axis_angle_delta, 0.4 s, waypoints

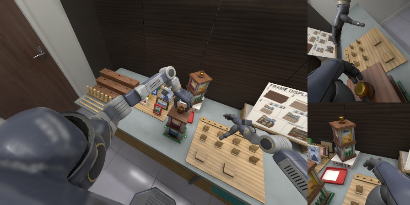R 584 -118 287, -1 58 -81, 100 2 0, 96, tips 15 -31 112, 21 124 112, 4 125 113, -13 125 109, -29 120 90. L 584 126 303, 0 0 -100, -11 99 0, 41, tips 18 -20 124, 23 -76 125, 6 -76 125, -10 -41 61, -21 -40 56. Base. Head 30 48. Camera 103 39 873, 57 33 -75, 50 -87 0

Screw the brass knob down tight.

right position: 0.1 0.0 0.0; rotation: -0.93 0.37 0.01 0.1; thumb: 0.0 0.0 0.0; index: 0.0 0.0 0.0; middle: 0.0 0.0 -0.1; little: 0.0 0.2 -0.1
left position: 0.1 0.0 2.0; rotation: -0.21 0.79 0.58 0.2; gripper: 6.6; thumb: -0.3 1.4 0.0; index: 0.0 -1.2 0.0; middle: 0.1 -1.2 0.0; ring: 0.0 0.0 0.3; little: 0.0 0.0 0.3
base: 0.0 0.0 0.0
